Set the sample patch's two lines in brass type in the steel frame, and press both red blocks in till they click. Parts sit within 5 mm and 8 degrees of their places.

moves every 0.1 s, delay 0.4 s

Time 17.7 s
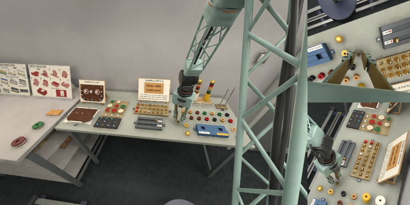C540 R543654378500600500415500553027e546466319

hold
R500500500500500500487
hold
R500500500
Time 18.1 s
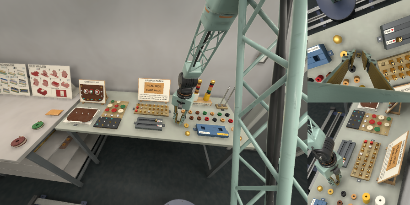C540 R543657378500600500416500554027e546469323

hold
hold
hold
R500497500
R500490500
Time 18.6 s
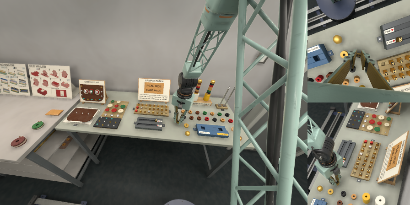C540 R543657378500600500416500554016e546469323

R499481500500501500500
R497472500500502500500
R491474501500506500500
R483482502500512500500
R476493502500517500500
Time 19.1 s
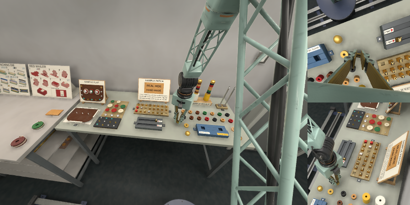C540 R543656378500600500416500554016e546468321

R472498502500518500500
R471500502500518500500
R471501502499518501500
R471500502500519501500
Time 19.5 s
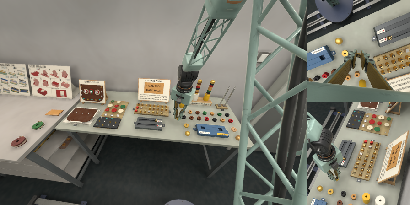C540 R539646379500600500421500561016e544463313

R471500502500519501500
R471500502500519501500
R471500502500518501500
R471500502500518501500
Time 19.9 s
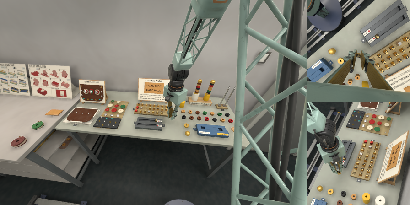C540 R528646379501600500440501580016e538464314

R471500502500518501500
R472500502500519502500
R471499502500519502500
R472500502501518501500
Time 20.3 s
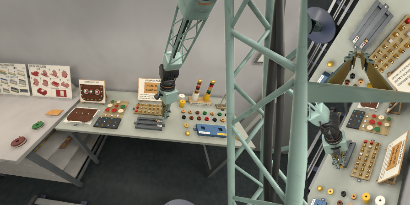C540 R516646380501600500463501593016e531465314

R473502502500517501500
R480504501500514501500
R489505501500509501500
R496505500500504501500
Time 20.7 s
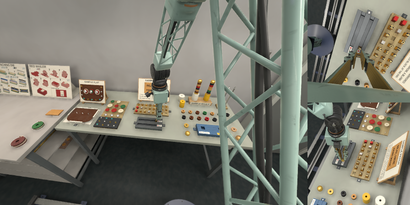C540 R504646381501600500490500599016e525466315

R499503500
hold
R500500500501500501500
hold
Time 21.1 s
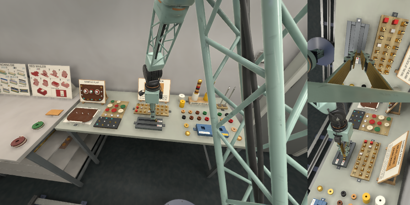C540 R496647382501600500510500600016e520468316

hold
R499505500
R499510500
R499514500
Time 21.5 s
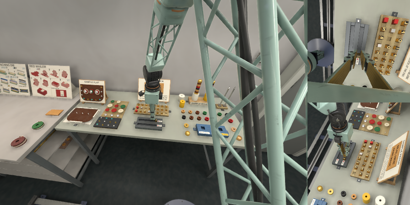C540 R496648382500600500511500599016e520468316

R500513500
R500510500
R502506500500500500497
R502502500
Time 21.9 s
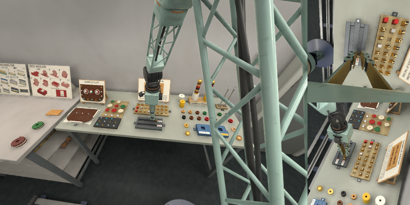C540 R495650382500600500511500599016e519469317

hold
R500500500
hold
hold
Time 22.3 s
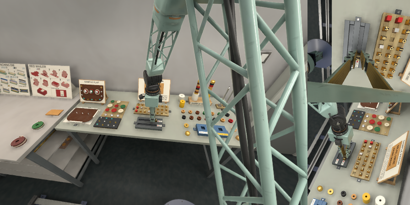C540 R496654382500600500511500599016e518471321

hold
hold
R500500500500500500511
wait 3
R500497500
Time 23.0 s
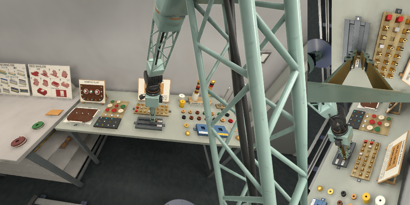C540 R496654382500600500511500599016e518471321

R500491500
R503486503
R508485510
R516489521
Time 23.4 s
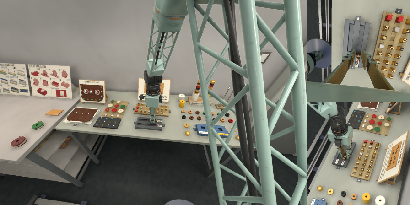C540 R496654382500600500511500599027e518471321

R524495534
R529500541
R530503542
R524503532
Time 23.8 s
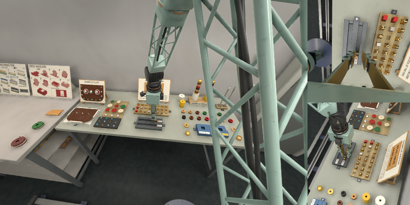C540 R498649384500600501511499599027e520469318

R514506519501500499500
R505506508
hold
R500502499
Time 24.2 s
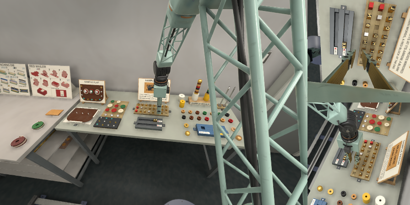C540 R509649400499600499511501599027e527473326

hold
hold
hold
R500506500
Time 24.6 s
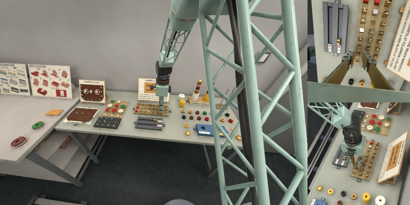C540 R512651403500600499511501599027e529476330

R500512500
R500514500
R500508500
R500503500
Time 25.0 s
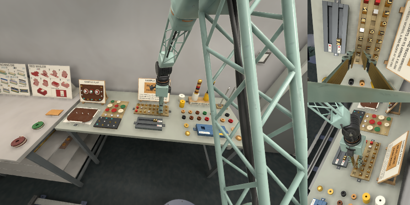C540 R512651403500600500511500599027e528475330

hold
hold
R500500500500500500487
hold
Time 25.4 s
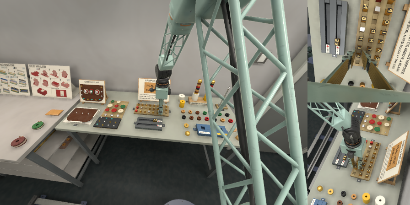C540 R512655403500600500511500599027e528477332

hold
hold
hold
hold
R500499500
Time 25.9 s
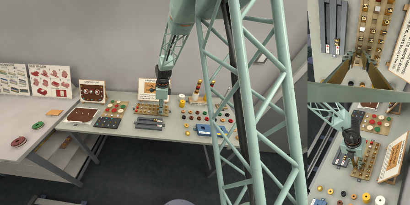C540 R512655403500600500511500599019e528478332

R500493500
R499486499
R494478494
R486475486
R475482472
R466492463
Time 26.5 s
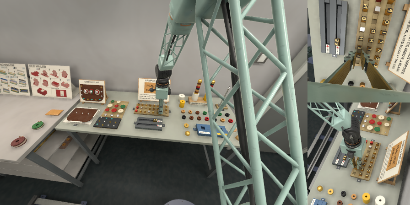C540 R512655403500600500511500599016e528477332

R462501459
R465502463
R476504475
R488505488
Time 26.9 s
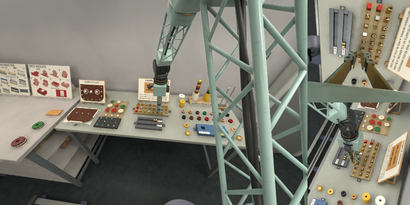C540 R506646397500600500511500599016e526471323

R497505497
hold
R500501500
hold
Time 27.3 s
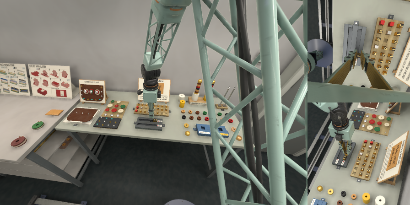C540 R493646383501600501511498599016e518468316

hold
hold
R500505500
R499511500
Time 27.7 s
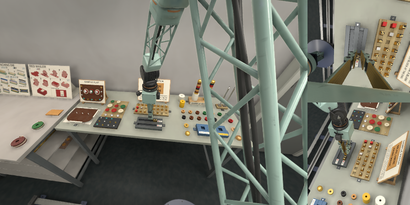C540 R492648382500600500511500599016e517469316

R499514500
R500513500
R501509500
R502506500
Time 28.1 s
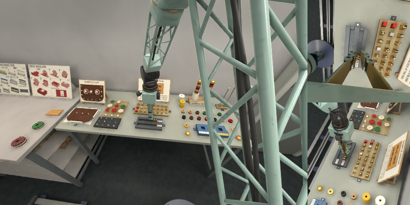C540 R492649382500600500511500599016e517469317

R502503500
R502501500
hold
R500500500500500500497
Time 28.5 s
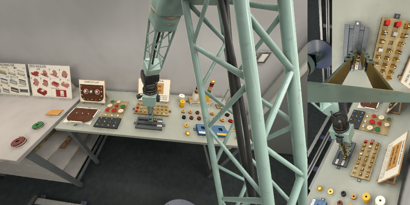C540 R492654382500600500511500599016e516471320

R500500500
hold
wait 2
R500500500500500500511
hold
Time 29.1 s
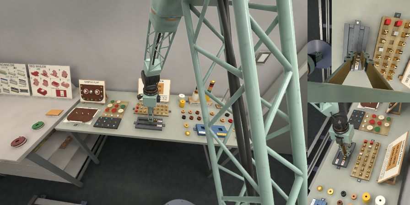C540 R492654382500600500511500599016e516472321

hold
hold
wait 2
R500497500
R500491500
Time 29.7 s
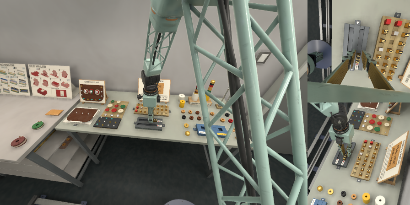C540 R492654382500600500511500599027e516472321

R498486503
R493485510
R486489521
R478495532
R473499541
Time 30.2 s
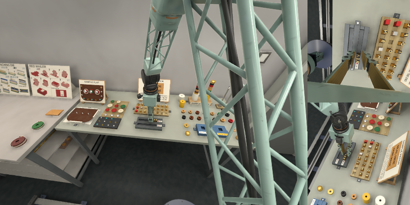C540 R492652382500600500511500599027e517471320

R471501544
R471501544
R470501544
R470501544
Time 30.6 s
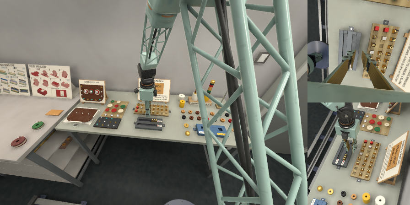C540 R486648392500600499511501599027e515472321

R470501544
R472501542
R473502540
R479504531
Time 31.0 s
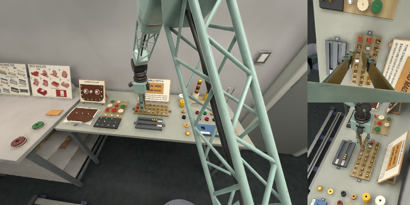C540 R474648410501600498511502599027e508482331

R488507518
R496506507
R499504502
hold
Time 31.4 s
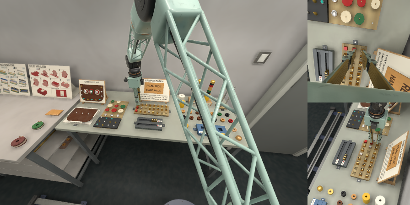C540 R463648427501600498511502599027e502492341

hold
hold
R500507500
R500513500
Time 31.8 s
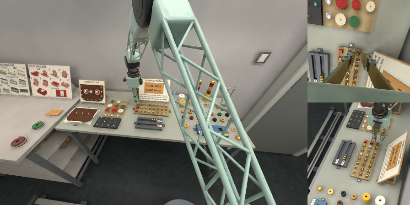C540 R461651430500600499511501599027e500496344

R500514500
R500508500
R500503500
hold
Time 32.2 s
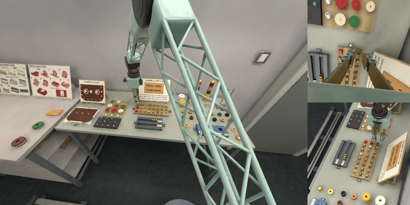C540 R461652430500600500511500599027e500496344

hold
R500500500500500500487
R500500500
hold
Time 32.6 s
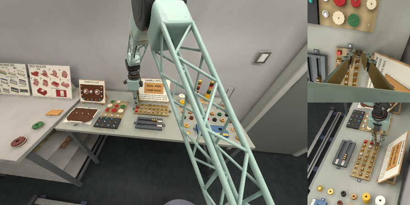C540 R461656430500600500511500599027e499498345

hold
hold
hold
R500496500
R500490500
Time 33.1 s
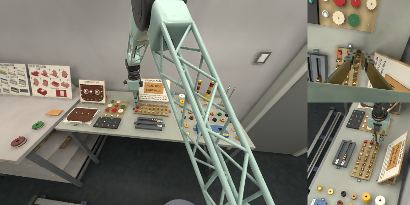C540 R461655430500600500511500599016e499498345

R502482497
R506476491
R512477480
R519486468
R524496459
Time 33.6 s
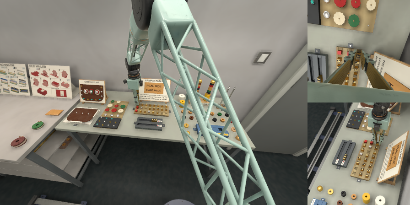C540 R461653430500600500511500599016e500497345

R526500456
R526499456
R526499456
R526500456
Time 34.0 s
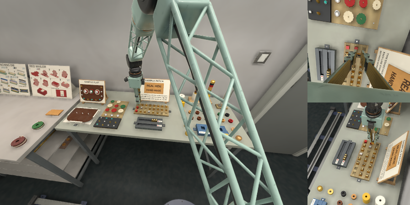C540 R466646420500600501511499599016e504488337

R526500456
R525500458
R523501461
R518503470
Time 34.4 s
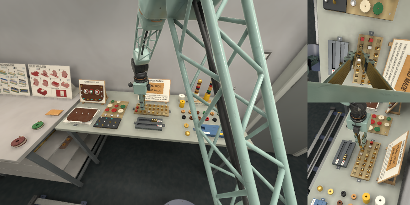C540 R477646402499600501511499599016e510478327

R510505483
R504505493
R501504498
hold
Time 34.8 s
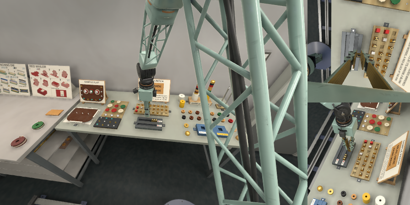C540 R487646386499600502511499599016e515470317

hold
hold
R500505500
R500511500
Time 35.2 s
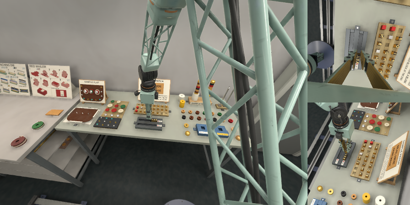C540 R489648382500600500511500599016e516469316

R500514500
R500513500
R501509500
R501506500
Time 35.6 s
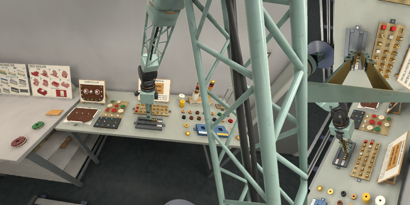C540 R489649382500600500511500599016e516469317

R501503500
hold
R501500500
hold
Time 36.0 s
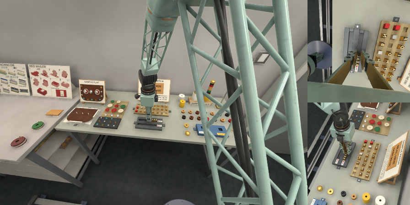C540 R489654382500600500511500599016e514472320

hold
hold
R500500500500500500511
hold
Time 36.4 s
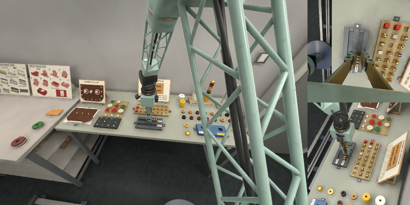C540 R489654382500600500511500599016e514472321

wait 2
R500499500
R500494500
R499489501
R498485507
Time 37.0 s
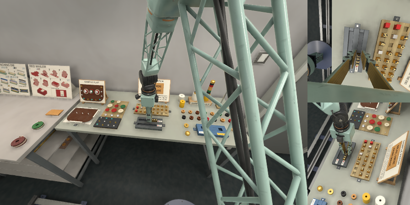C540 R489654382500600500511500599027e514472321

R497486517
R495491531
R493497542
R492502546
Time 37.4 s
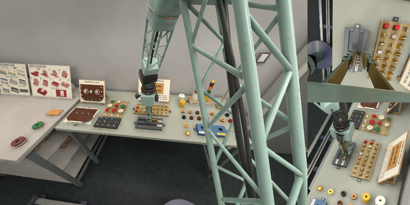C540 R489652382500600500511500599027e515471320

R493504542
R495505529
R497507515
R499505504
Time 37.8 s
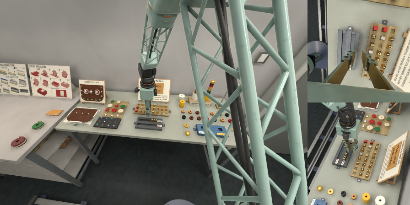C540 R487648393500600499511501599027e515473323

R500503501
hold
hold
hold
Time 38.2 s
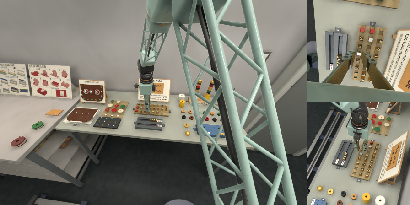C540 R485650406500600498511502599027e514480331

R500507500
R500513500
R500514500
R500508500
